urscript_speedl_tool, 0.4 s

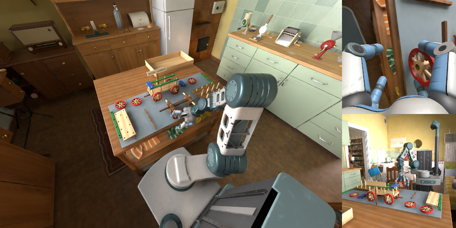R 67 666 467, -45 86 22, 34 -6 94, 110, tips 0 -59 157, 69 0 157, 0 69 157, -59 0 157. Base. Camera 1494, 0 79 62, 100 0 0

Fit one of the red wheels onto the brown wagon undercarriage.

speedl(in_tool([0.033, 0.032, 0.021, 0.00, 0.00, 0.00]), a=5)
rq_move(104)
set_thumb([0.000, 0.000, 0.000])
set_index([0.000, 0.000, 0.000])
set_middle([0.000, 0.000, 0.000])
set_ring([0.000, 0.000, 0.000])
set_base([0.000, 0.000, 0.000])
